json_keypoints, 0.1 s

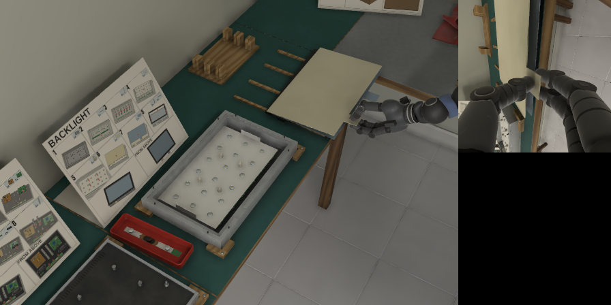R 798 -584 41, 82 1 -57, -57 -1 -82, 0, tips 0 -11 175, 15 9 178, -15 9 177. Base. Camera 440 742 1304, 37 -57 -74, -84 -54 0
{"arm": {"points": [699.6, -585.6, 108.6, 804.1, -584.1, 48.8, 792.8, -584.3, 32.3], "thumb": [0.0, -10.7, 175.4], "index": [15.2, 9.1, 177.8], "middle": [-15.2, 9.3, 177.3]}, "base": [0.0, 0.0, 0.000]}

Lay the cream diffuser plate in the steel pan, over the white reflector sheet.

{"arm": {"points": [706.8, -585.5, 154.3, 811.0, -583.6, 94.0, 799.4, -583.8, 77.4], "thumb": [0.0, 17.7, 158.5], "index": [15.2, -16.2, 165.0], "middle": [-15.2, -13.2, 165.8]}}
